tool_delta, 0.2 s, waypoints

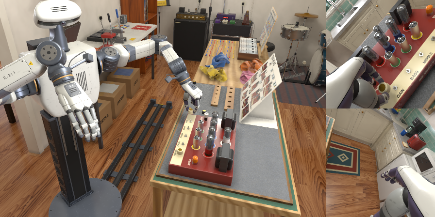R -225 453 650, 0 100 0, 70 0 -71, 96, tips 15 -12 123, 21 106 124, 4 106 125, -13 107 122, -28 104 102. L 150 663 1099, -1 100 -1, -81 0 59, 11, tips 15 -27 124, 15 -62 125, 6 -45 62, -10 -42 56, -22 -41 51. Base. Camera 788, 1 51 86, 100 -2 0

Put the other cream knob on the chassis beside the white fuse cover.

R500500500 L510496516500500499489t501489497i501510497m500500500r500501501l500500500 B500500500
